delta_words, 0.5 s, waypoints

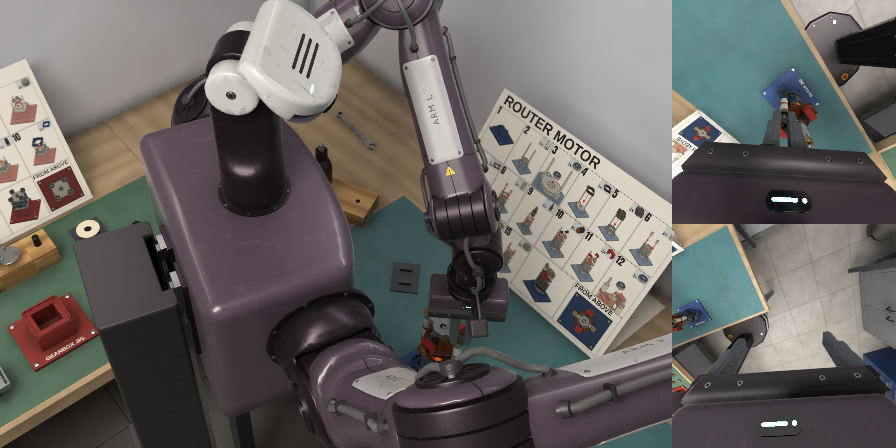R 387 811 319, 0 100 0, 39 0 -92, 110. L 188 1085 722, 0 100 -1, -100 0 9, 9. Base. Camera 1269, 0 75 66, 100 0 0

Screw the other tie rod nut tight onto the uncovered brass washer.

R right 0 tipaway 0 L away 1 ccw 7 open 15 B500500500
